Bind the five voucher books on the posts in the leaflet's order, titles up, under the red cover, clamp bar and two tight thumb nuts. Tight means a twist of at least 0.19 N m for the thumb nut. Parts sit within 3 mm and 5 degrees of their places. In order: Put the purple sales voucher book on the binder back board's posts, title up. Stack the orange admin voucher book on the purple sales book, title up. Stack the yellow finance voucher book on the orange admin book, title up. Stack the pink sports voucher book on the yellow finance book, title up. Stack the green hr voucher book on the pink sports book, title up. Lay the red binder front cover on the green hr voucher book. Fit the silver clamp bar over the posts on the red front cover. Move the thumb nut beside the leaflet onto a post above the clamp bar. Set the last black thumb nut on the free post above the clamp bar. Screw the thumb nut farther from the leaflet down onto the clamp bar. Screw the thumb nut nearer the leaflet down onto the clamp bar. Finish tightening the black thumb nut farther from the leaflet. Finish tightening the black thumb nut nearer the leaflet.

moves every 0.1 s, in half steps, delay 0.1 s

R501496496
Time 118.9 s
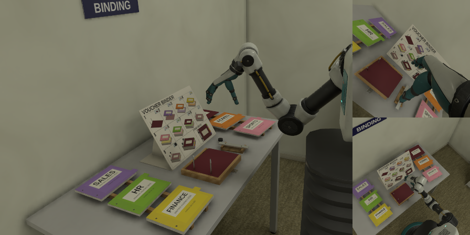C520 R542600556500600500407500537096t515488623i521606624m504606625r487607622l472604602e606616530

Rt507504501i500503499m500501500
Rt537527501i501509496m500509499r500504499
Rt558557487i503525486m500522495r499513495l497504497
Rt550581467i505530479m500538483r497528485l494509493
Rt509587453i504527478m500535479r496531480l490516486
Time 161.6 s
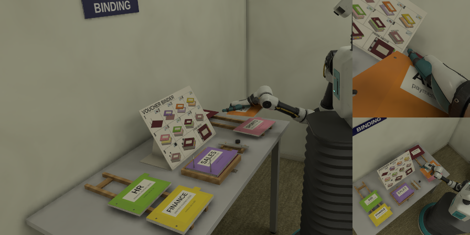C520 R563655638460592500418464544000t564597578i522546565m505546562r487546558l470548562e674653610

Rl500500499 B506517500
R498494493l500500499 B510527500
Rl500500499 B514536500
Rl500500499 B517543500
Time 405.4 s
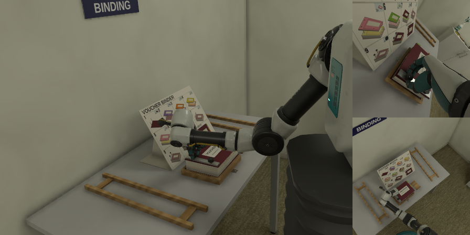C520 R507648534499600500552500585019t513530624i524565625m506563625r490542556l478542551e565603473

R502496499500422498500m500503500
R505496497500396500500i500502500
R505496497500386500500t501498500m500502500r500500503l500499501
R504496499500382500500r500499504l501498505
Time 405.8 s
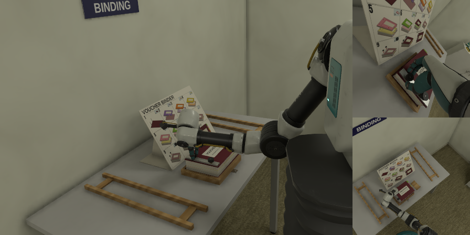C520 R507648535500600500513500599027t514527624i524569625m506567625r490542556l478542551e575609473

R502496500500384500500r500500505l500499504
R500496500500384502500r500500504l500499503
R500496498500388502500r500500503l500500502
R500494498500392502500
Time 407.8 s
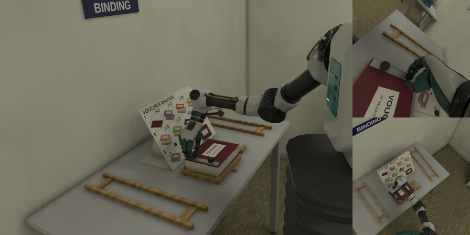C520 R507649536501600501429501430022t515529625i524568625m506565626r490540566l478539560e583591504

R500496498500592502500t502523492i498486496m500486495l501500497
R501496496500590502500t502520493m500488495r500500497l501500497
R501494496501590502500t502518494i498488497r500500497l501501497
R501496496501588502500t502516494i498490497m499491496
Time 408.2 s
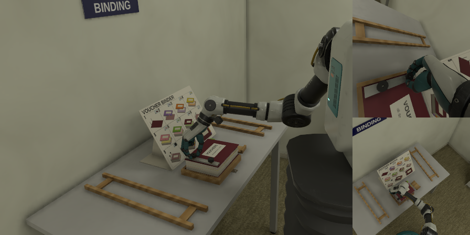C520 R507649535501600500401501486017t515532624i524564625m507564625r490540563l479539557e601597503

R501496496501592502500t502515495i498491497r500500497l500500498
R499496496502596500500t502513496i498492498m499492497l500500498
R499496498502604499500t501512496m500493497r500501497l500500498
R499496498500610498500l500501498
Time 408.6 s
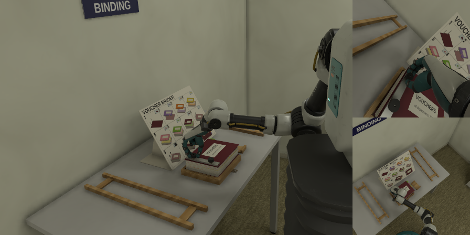C520 R508649535500600500413500549017t515532624i524565625m506564625r490540559l479540554e602606491

R499496498502616500500t501511497r500501498
R499496498502618499500m500494498r500501498l500501499
R499496498502620499500i499493498l500501499
R499496498500618498500
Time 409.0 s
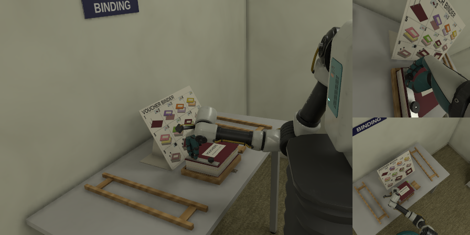C520 R507649535499600499474500597018t515531624i523564626m506563625r490541557l479541552e587611476

R499494498500610498500t501507498i500497499m500497499
R499494498500594498500t500501500i499500500m500499500r500500501l500499501
R499494498500554498500t500498500i500502500m500502500
R501494496500492498500t501496500i500504500m500504499
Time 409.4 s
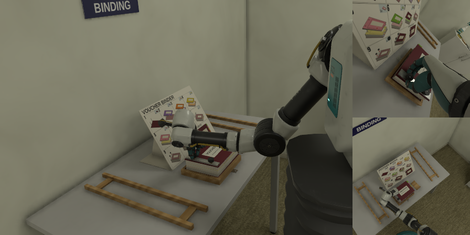C520 R507649535499600500549500587019t514530624i524564626m506564626r490541556l478541551e566604473

R503496497499438498500t501496500i500505500m500504499
R505498497499404498500t501498500
R504496499500390500500t500498500r500499502l501500502
R504496499500384500500r500500504l500500503
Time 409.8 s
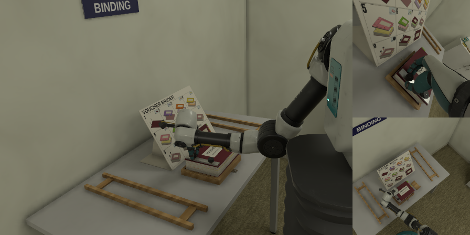C520 R507648535501600500521500598028t515526624i523569626m506568625r490541557l478540552e573608473

R502496499500384502500m500501500r500499503l500499503
R500498498500384502500r499501504l501498503
R500496498500384502500r499500504l501498503
R500496500500390500500
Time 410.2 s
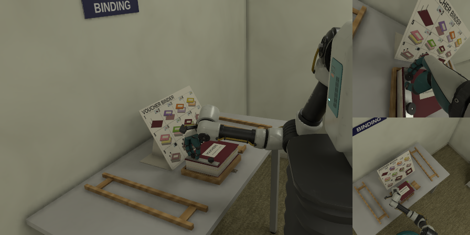C520 R507649535501600500442500582030t515525624i523570626m506569625r490541561l478539556e594610481

R500496500498398501500r500500502l500500502
R500496500498404501500r500500502
R500496500498410501500
R500496502498412500500r500499501l500501501
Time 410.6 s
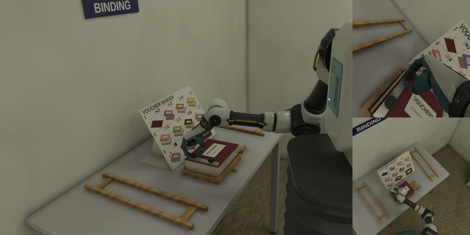C520 R508649535501600501402501521030t515525624i523570626m506569625r490541565l479538559e604602497

R500496502498412500500
R500494502498412500500
R498494500498410500500
R498494500498410500500
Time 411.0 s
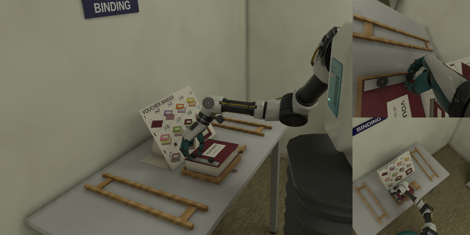C520 R508649536501600501409501459030t515525624i523570626m506569625r490540566l478539559e595595504

R499496498498416500500t500504501i500494500m500496501
R499494496498434500500
R499494494498454500500t500505500i500499500m500495500
R503494495500478500500t500502499i500497499m500499499
